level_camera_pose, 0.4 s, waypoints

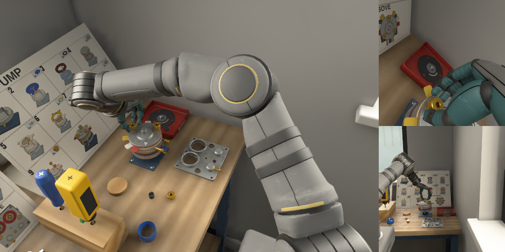R -168 530 564, 0 100 0, 48 0 88, 21, tips 13 22 105, 20 55 106, 5 56 105. Base. Camera 638, -2 69 72, 100 3 0
R458633391500600500548500588021t500500500i500500500m500500500 B500500500

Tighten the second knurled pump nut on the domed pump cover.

R458633391500600500446500584021i500501500
